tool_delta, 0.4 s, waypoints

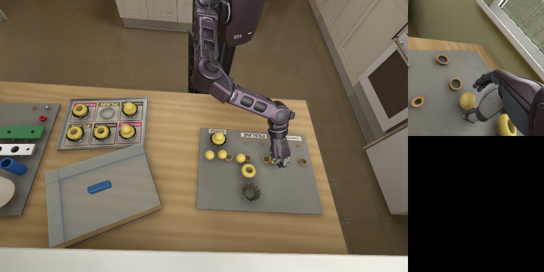R 334 717 314, 0 100 0, 38 0 -92, 50, tips 12 8 105, 20 71 105, 5 71 105, -8 34 55, -18 33 50. Base. Camera 770, 6 87 48, 100 -7 0

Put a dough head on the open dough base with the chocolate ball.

R501500518500500500501t500500500i500500500m500500500r500500500l501500500 B500500500
